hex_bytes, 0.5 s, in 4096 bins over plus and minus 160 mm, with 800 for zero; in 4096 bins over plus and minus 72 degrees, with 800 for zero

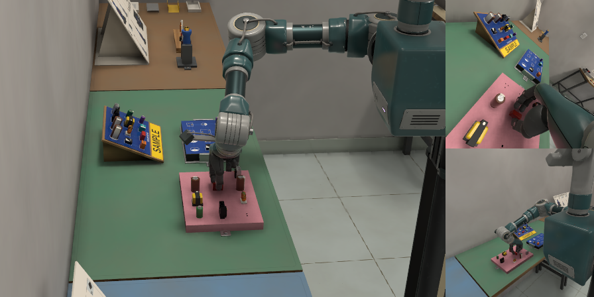R 12 910 1594, 0 100 1, -13 -1 99, 19, tips 15 30 124, 24 64 126, 6 64 126, -10 40 66, -21 39 59. Base. Camera 954, 1 46 89, 100 -3 0

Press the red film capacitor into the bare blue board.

801802822800800800FFF8018437FB7FC7987FD800799801800800800800800800800800800
